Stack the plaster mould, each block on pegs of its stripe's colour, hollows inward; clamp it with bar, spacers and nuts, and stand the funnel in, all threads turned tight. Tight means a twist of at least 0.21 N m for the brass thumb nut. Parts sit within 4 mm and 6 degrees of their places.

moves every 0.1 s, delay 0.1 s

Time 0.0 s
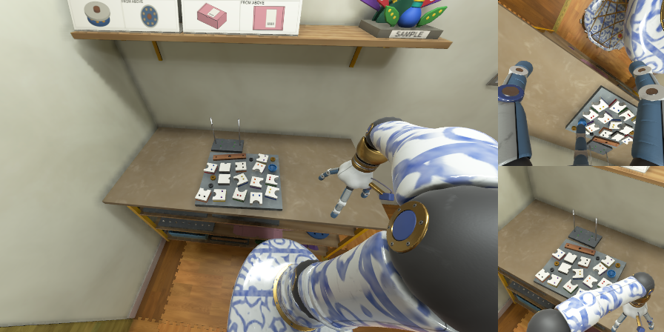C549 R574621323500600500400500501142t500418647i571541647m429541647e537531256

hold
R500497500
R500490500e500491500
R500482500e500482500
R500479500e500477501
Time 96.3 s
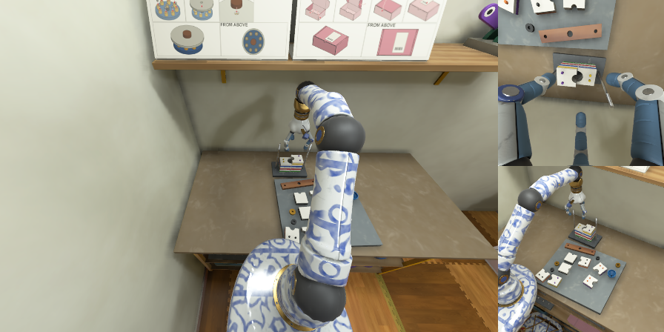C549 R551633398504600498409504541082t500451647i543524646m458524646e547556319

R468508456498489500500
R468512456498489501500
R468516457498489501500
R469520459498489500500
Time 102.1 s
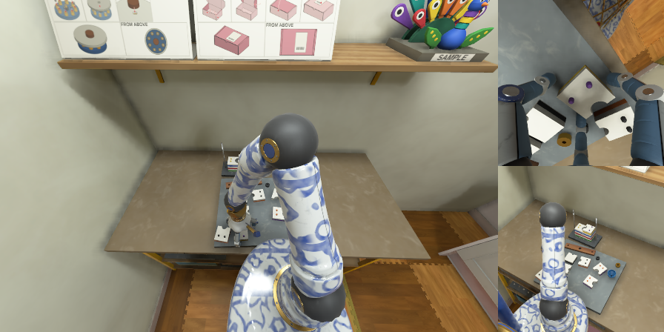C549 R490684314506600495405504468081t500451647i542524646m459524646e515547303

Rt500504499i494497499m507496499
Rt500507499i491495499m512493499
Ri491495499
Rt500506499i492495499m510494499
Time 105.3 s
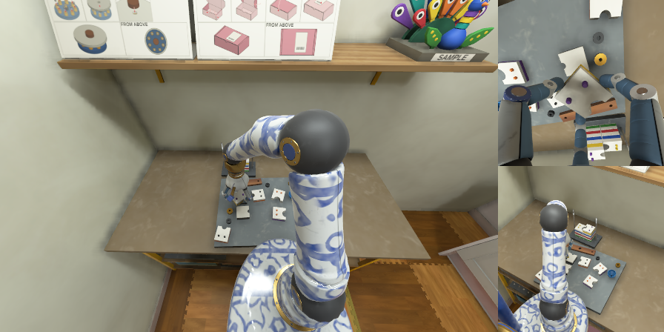C549 R487657345502600497430504571062t500463646i536517646m464520647e522541296

R497485527502528501500m509497498
R498485527502528500500
R498485527502529500500
R498485528501529501500i491499499
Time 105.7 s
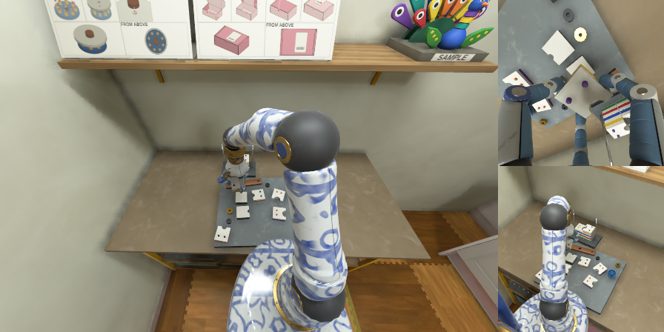C549 R486650358501600499471501596062t500463646i536517646m465520646e519543299

R498485528501529501500
R498485527501528501500
R497484527502528501500
R497485527501528501500
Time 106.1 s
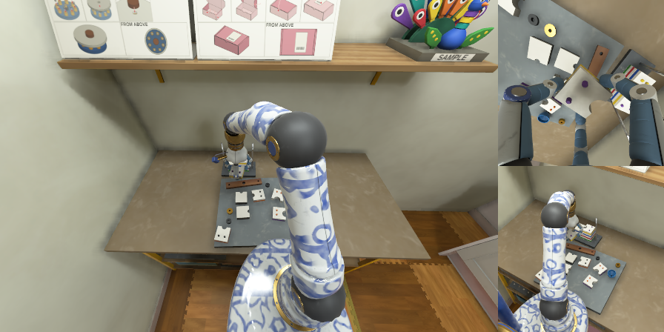C549 R485644369499600500508501600062t500463646i536517646m464520646e518545302

R498486528501528502500
R497487528501529502500
R498488528501529501500
R497489528501528501500
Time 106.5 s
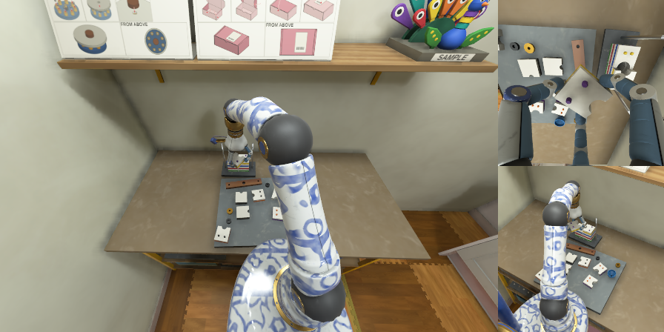C549 R483638381498600501549500587062t500464646i536517646m465520646e515550307

R497491529501528502500m508496498
R497492529501529502500
R498493529501528502500
R498494530501528502500i492499499
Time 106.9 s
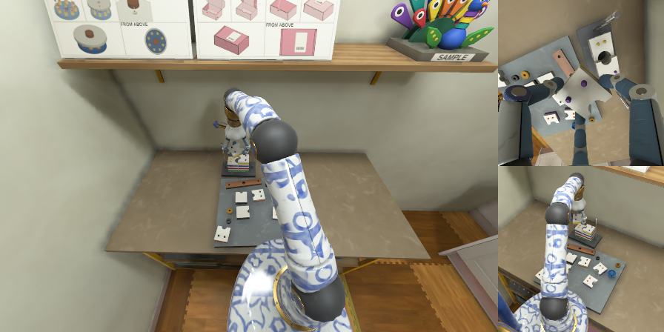C549 R482634393497600502580501560061t500464646i535517646m464519646e511557315

R497496530500528502500m509498499
R498498526500524502500
R498499521500519502500
R499499511501511501500
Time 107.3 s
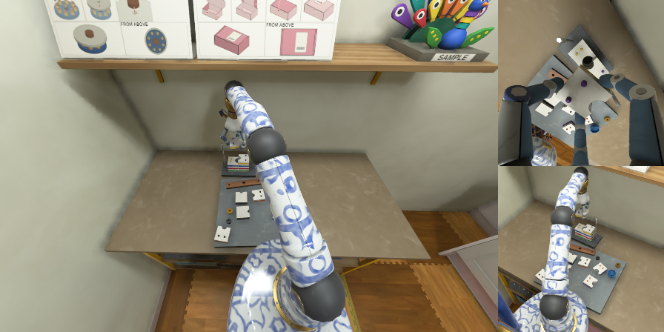C549 R481633405495600503596504526062t500464646i536517646m464519646e509569324

Ri492498498
hold
hold
R497508502500501500500
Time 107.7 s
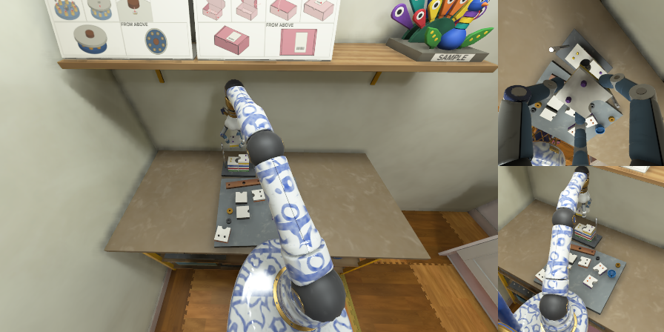C549 R481633407495600504598504520061t500464646i535517646m464519646e508573326

R493518503
R491531502500501500500
R491541501
R492545501m510498498
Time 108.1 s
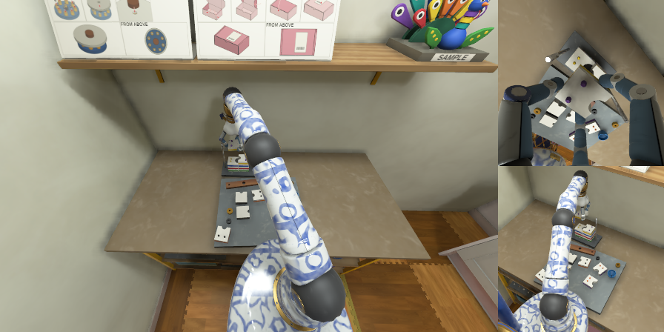C549 R478643407495600504598504518061t500464646i535517646m464519646e507576327

R492544501
R493534501
R495523500m509498498
R498511500
